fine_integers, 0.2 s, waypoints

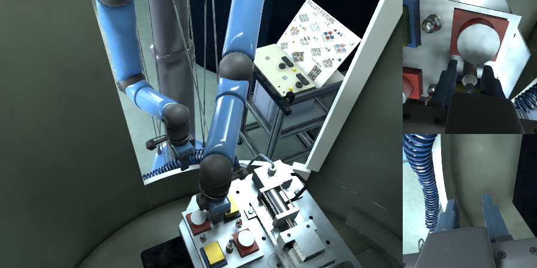R 349 -167 373, 2 1 -100, 100 7 2, 36. L 580 -166 422, 0 0 -100, -100 4 0, 36. Base. Camera 916 -361 1252, -57 27 -78, 43 90 0
34901,-16735,37285,21342,22954,225,3576,58013,-16571,42225,-21708,22699,44,3576,0,0,0

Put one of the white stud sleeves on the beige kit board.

34907,-16740,37283,21341,22954,226,3576,58018,-16579,42217,-21708,22701,48,876,5,-10,-2
